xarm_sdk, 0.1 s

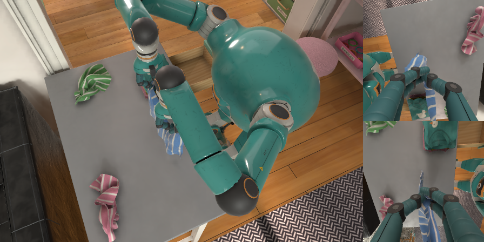R 409 -34 972, 0 0 -100, -100 -7 0, 0, tips 0 -2 145, 12 1 145, -12 4 148. L 393 138 971, -1 0 -100, 99 -12 -1, 0, tips 0 3 143, 12 4 143, -12 -6 148. Base. Camera 516 537 1740, -18 -46 -87, -94 33 2
right.set_servo_cartesian([409.3, -34.4, 971.8, -179.8, -0.2, -85.7])
right.set_gripper_position(0)
right.move_thumb(0.0, -1.7, 145.2)
right.move_index(11.5, 0.7, 144.7)
right.move_middle(-11.5, 3.9, 147.6)
left.set_servo_cartesian([393.5, 138.4, 970.7, -179.6, 0.1, 83.4])
left.set_gripper_position(0)
left.move_thumb(0.0, 2.5, 143.4)
left.move_index(11.5, 3.9, 142.7)
left.move_middle(-11.5, -5.5, 148.0)
base.move(0.0, 0.0, 0.0)

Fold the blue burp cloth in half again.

right.move_thumb(0.0, 22.4, 129.6)
right.move_index(11.5, -15.2, 135.8)
right.move_middle(-11.5, -17.6, 135.6)
left.move_thumb(0.0, -18.2, 130.8)
left.move_index(11.5, 13.8, 136.8)
left.move_middle(-11.5, 17.0, 135.8)
